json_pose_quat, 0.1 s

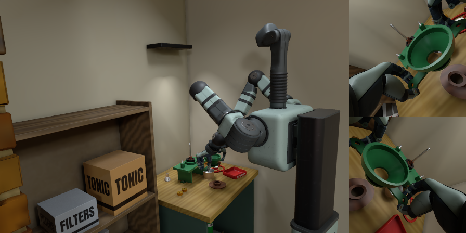R 450 -100 125, 0 0 -100, 96 29 0, 21, tips 13 22 104, 20 56 106, 5 55 105, -8 37 47. L 415 62 124, 0 2 -100, -99 -16 -1, 21, tips 13 -19 105, 20 -53 105, 6 -52 105, -8 -36 47. Base. Camera -462 957 639, 76 -62 -18, -64 -77 -5
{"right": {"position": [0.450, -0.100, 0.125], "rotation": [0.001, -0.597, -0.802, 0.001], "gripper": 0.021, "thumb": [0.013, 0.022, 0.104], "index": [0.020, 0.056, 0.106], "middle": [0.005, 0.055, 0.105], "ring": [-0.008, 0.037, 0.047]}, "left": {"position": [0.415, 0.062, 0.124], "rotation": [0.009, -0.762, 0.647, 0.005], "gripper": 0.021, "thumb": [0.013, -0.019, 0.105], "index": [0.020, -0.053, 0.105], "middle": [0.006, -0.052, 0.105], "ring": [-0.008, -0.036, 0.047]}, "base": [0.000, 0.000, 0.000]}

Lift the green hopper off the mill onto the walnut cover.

{"right": {"position": [0.431, -0.102, 0.090], "rotation": [0.001, -0.598, -0.802, 0.002], "gripper": 0.006, "thumb": [0.015, 0.038, 0.099], "index": [0.018, 0.047, 0.103], "middle": [0.005, 0.047, 0.102]}, "left": {"position": [0.396, 0.060, 0.089], "rotation": [0.010, -0.763, 0.647, 0.005], "gripper": 0.006, "thumb": [0.015, -0.037, 0.100], "index": [0.018, -0.044, 0.102], "middle": [0.005, -0.043, 0.101]}}
